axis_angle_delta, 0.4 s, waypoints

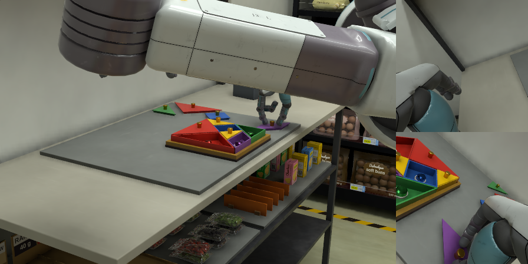R 323 -738 42, 0 -1 -100, 100 -8 0, 13, tips 22 34 153, 23 81 155, 8 54 93. L 597 -63 325, 0 0 -100, -100 0 0, 119, tips 22 14 152, 30 -130 154, 6 -130 154. Camera 280 1070 549, 15 -94 -30, -99 -17 2

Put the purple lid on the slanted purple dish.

right position: 0.0 0.0 0.0; rotation: 0.75 0.08 0.65 0.8; gripper: 0.7; thumb: 0.0 0.4 0.0; index: 0.1 -0.5 0.0; middle: 0.0 0.0 0.0
left position: 0.0 0.0 0.0; rotation: -0.01 -1.00 0.01 0.2
